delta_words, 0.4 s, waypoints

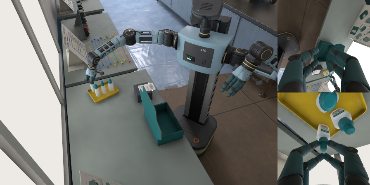R -419 934 1148, -33 94 8, -21 1 -98, 17, tips 18 -17 129, 19 16 130, -19 5 126, -19 -4 126. L 384 673 698, -45 88 -16, -67 -46 -58, 26, tips 19 21 131, 19 -21 131, -19 -21 131, -19 20 131. Base. Camera 1820, -4 68 73, 100 6 0

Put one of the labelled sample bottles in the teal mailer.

R right 3 up 62 away 1 tipaway 0 close 14t501526487i500462475m500473481r500527480 L near 1 tipaway 0 open 1t500500500i500499501m500500500r500500500 B500499500
